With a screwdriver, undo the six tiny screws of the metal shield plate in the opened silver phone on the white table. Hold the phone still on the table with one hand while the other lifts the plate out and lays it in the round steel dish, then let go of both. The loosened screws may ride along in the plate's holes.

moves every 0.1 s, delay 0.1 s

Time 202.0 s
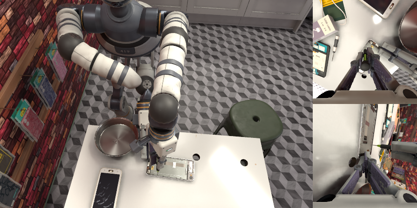C554 R495680328504556417504417445000e433626397 L504664314498599485463513592010e515613390

L499500500499556491500
L500500500499557492500
L500501500499558491500
L500501500499557491500
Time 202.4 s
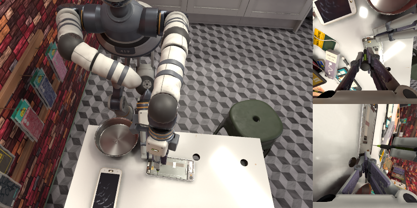C554 R495680328504555417503417445000e433626397 L504664315498599485543515589010e516613390

L499500500499557491500
L500500500499557492500
L500501500499557492500
L500501500499557491500
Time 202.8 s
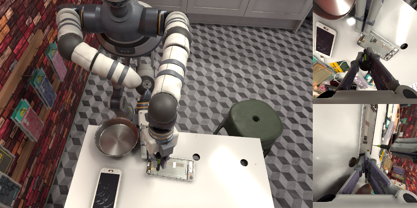C554 R495680328505555417504417445000e433626397 L504664315498599485595507529010e517613390

L500501500499557491500
L500500500499557491500
L500500500499557491500
L500501500499556491500
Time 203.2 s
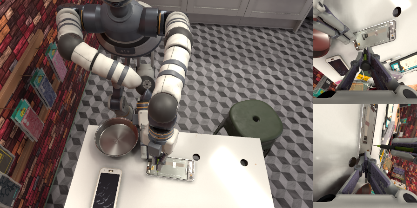C554 R495680328505555417504417445000e433626397 L504664315498599485587494451010e519613389

L501501500499557491500e507502499
L501500500499557492500
L501500500499558492500
L500500499499556491500
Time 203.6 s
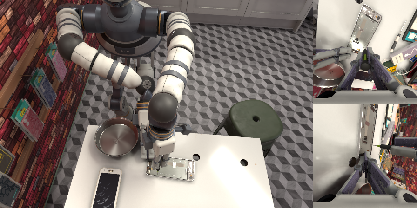C554 R495680328505555417504417445000e433626397 L504664315498599485522486404010e521614389

L501501499499556491500
R500503500 L500501499499558491500
L501501499499558492500
R500504500 L501500499498557492500
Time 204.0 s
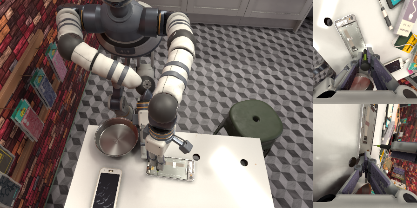C554 R495680328504556417504417445000e433626397 L504664315498599485444487418010e521615389

L501500499498557492500
L500500499499557491500
L500502499499553492500
L500502499500534495500
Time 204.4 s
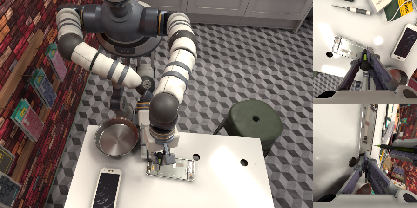C554 R495680328505555417504417445000e433626397 L504664315498599485401496485010e522615388

L500502499500514498500
R500503500 L500503500
L500504500
R500504500
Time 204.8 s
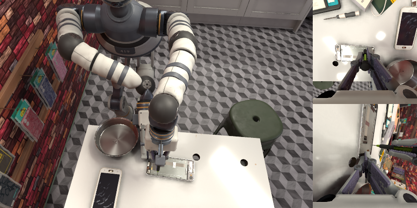C554 R495680328505556417504417445000e433626397 L504664315498599485400499506010e522616388

hold
hold
L500504499501477503500
L500504500501454507500
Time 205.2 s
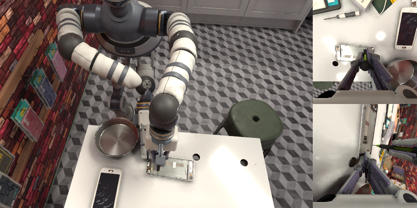C554 R495680328505555417503417445000e433626397 L505664315498599485400498504010e523616388

L500504500501443508500
L500504500501442509500
L500504499502442509500
L500504499502442509500e499502499
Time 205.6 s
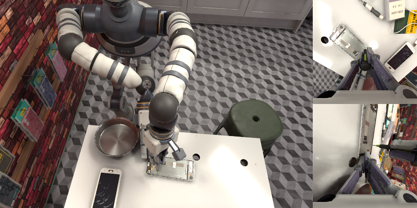C554 R495680328505555417503417445000e433626397 L504664315498599484427488433010e523614389

L499504499502441508500
L499504499502441508500
L499504499502441509500
L500504499501442509500
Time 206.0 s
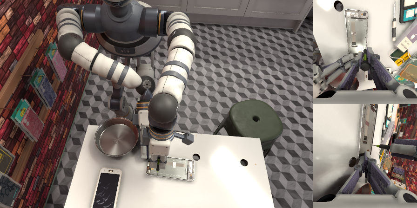C554 R495680328504555417503417445000e433626397 L504664315498599485501485401010e521614389

L500504499501442508500
L499504499502442508500
L500504499502442509500
L500504499502442509500
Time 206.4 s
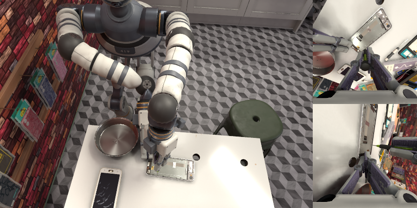C554 R495680328504555417503417445000e433626397 L504664315498599485574491433010e520613389

L500504499502442509500
L500504499502441508500
L500504499502442508500
L500504499502442508500
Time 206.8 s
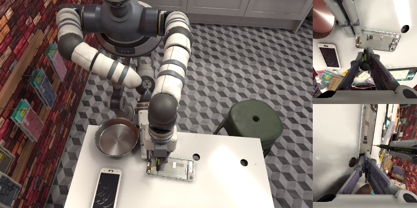C554 R495680328504555417503417445000e433626397 L504664315498599485600503508010e518613390

L500504499502441509500
L500504499501442509500
L501504499502443509500
L501504499502442509500
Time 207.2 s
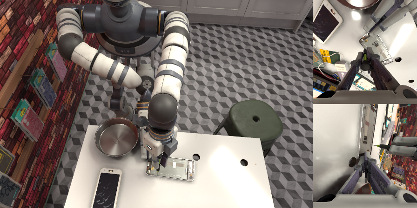C554 R495680328504555417503417445000e433626397 L504664315498599484562514578010e517613390

L500504499502442509500
L500504499502442508500e500501501
L500504499502442508500
L501504499502442509500
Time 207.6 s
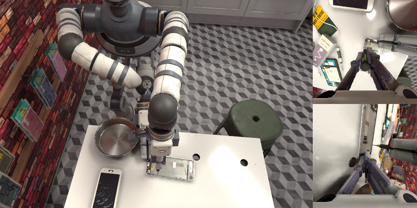C554 R495680328504555417503417445000e433626397 L504664315498599485485515598010e516613390

L501504500501441509500
L500504500501445508500
L500501500501465505500
L500499499501489502500
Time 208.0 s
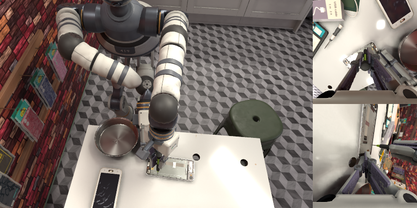C554 R495680328504555417503417445000e433626397 L504664315498599485420508559010e515612390

L500499499500519497500
L500499499499542493500
L500500500499554492500
L499500499499557492500
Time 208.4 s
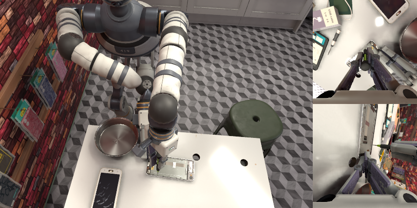C554 R495680328504555417503417445000e433626397 L504664315498599485445512583010e515613390

L500501499499556491500
L500501500499557491500
L499500500499557491500
L499500500499556492500
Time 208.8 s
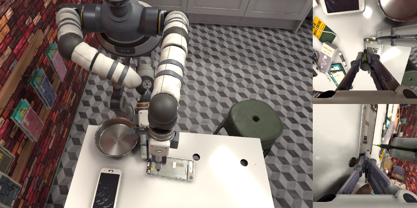C554 R495680328504555417503417445000e433626397 L504664315498599485523515596010e516613390

L499501500499557491500
L500501500499557491500
L500500500499557491500
L500500500499557492500
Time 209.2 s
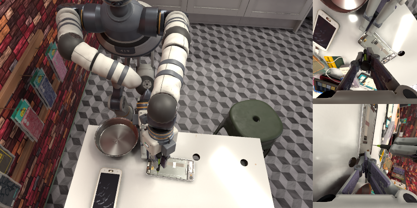C554 R495680328505555417503417445000e433626397 L504664315498599485587509548010e517613390

L500501500499557492500
L500501500499557491500
L500500500499556491500
L500500500499557491500
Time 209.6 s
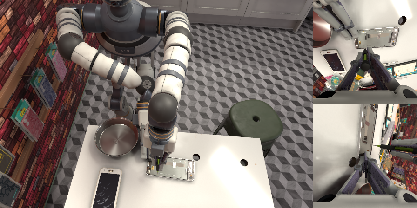C554 R495680328505555417504417445000e433626397 L504664315498599485595497470010e518613390

L501501500499557491500
L500501500499556491500
L500500500499557491500
L501500500499557492500
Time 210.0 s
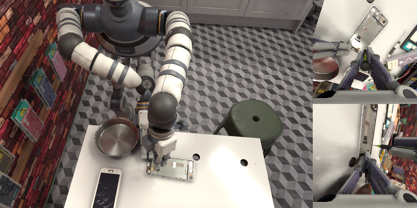C554 R495680328505555417504417445000e433626397 L504664315498599485543487411010e519613389

L501500500499557492500
L501501499499557491500e504505498
L500501499499557491500
L501500499499557491500
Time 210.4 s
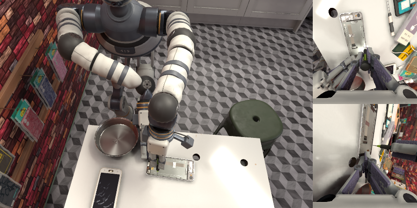C554 R495680328505555417503417445000e433626397 L504664315498599485463486408010e521614389

L501500499499557492500
L500501499499556492500
L500501499499557491500
L500501499498554492500
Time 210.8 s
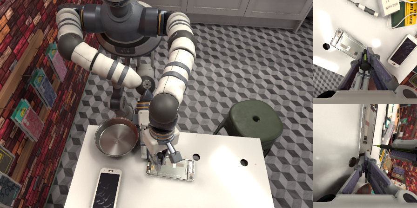C554 R495680328505555417504417445000e433626397 L504664315498599485407493464010e522615388

L500502499499534495500
L500502499500514498500
L500503500
L500504500
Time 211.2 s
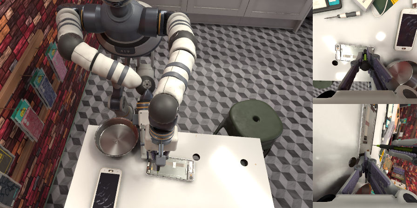C554 R495680328505555417504417445000e433626397 L504664315498599485400499504010e522616388

hold
hold
L500504500501477504500
L500504500501455507500
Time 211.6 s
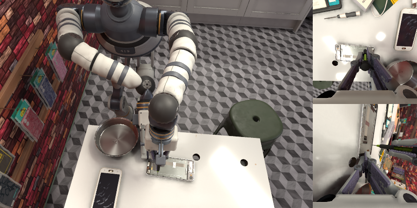C554 R495680328505555417503417445000e433626397 L504664315498599485400498502010e522615388

L500504500502443509500
L500504500502442509500
L499504500502441509500
L499504500502442508500
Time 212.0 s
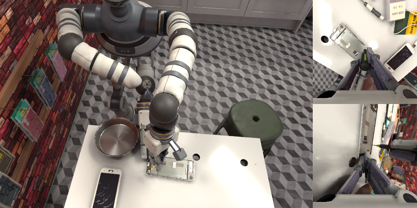C554 R495680328505555417503417445000e433626397 L505664315498599484428487431010e522614389

L499504499502442508500
L499504499502442509500e499502500
L499504499501441509500e501500500
L499504499501442509500
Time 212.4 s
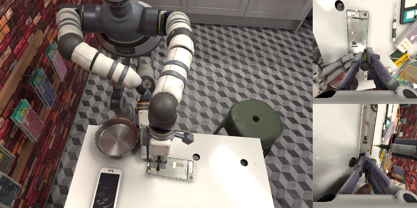C554 R495680328504555417503417445000e433626397 L504664315498599485502485401010e521614389

L500504499502442509500
L500504499502442509500
L499504499502442509500
L499504499501442508500
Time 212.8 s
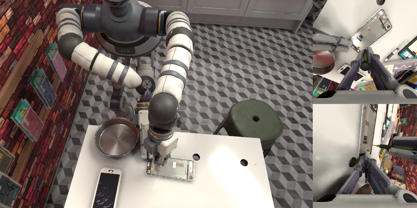C554 R495680328504555417503417445000e433626397 L504664315498599485575492434010e520613389

L500504498502442509500
L500504498502442509500
L500504498502442509500
L500504499501442508500
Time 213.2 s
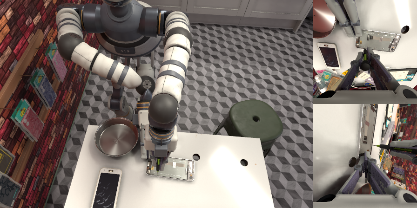C554 R495680328504555417503417445000e433626397 L504664315498599485599504510010e518613389

L500504499501442508500
L501504499502442509500
L501504499502442509500
L501504499502442508500
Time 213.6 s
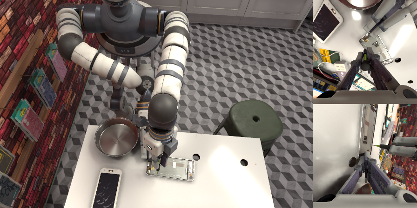C554 R495680328504555417503417445000e433626397 L504664315497599485560514579010e517613390

L500504499502442508500
L501504499502442508500
L501504499501441509500
L501504500501442509500
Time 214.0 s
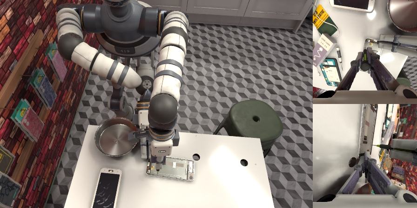C554 R495680328504555417503417445000e433626397 L504664315498599485483515597010e515613390

L501504500502442509500
L500504499502446508500
L500501500502465505500
L500499500501488501500
